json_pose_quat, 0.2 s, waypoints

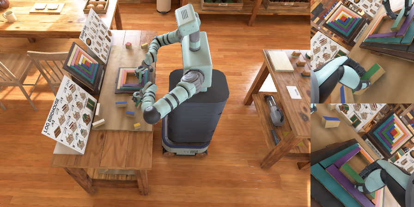R 408 -84 856, -5 2 -100, 100 2 -5, 14, tips 12 26 104, 17 52 106, 3 53 105. L 406 145 857, 0 0 -100, -96 28 0, 14, tips 12 -24 105, 17 -50 106, 3 -51 105. Base. Camera 256 1052 2048, 2 -60 -80, -100 -3 -1
{"right": {"position": [0.408, -0.084, 0.856], "rotation": [0.026, -0.699, -0.715, 0.010], "gripper": 0.014, "thumb": [0.012, 0.026, 0.104], "index": [0.017, 0.052, 0.106], "middle": [0.003, 0.053, 0.105]}, "left": {"position": [0.406, 0.145, 0.857], "rotation": [0.001, -0.598, 0.801, 0.002], "gripper": 0.014, "thumb": [0.012, -0.024, 0.105], "index": [0.017, -0.050, 0.106], "middle": [0.003, -0.051, 0.105]}, "base": [0.000, 0.000, 0.000]}

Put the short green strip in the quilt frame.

{"right": {"position": [0.408, -0.084, 0.854], "gripper": 0.012, "thumb": [0.012, 0.025, 0.104]}, "left": {"position": [0.408, 0.139, 0.861], "rotation": [0.001, -0.584, 0.812, 0.002], "gripper": 0.000, "thumb": [0.015, -0.043, 0.099], "index": [0.017, -0.036, 0.101], "middle": [0.004, -0.046, 0.103]}}
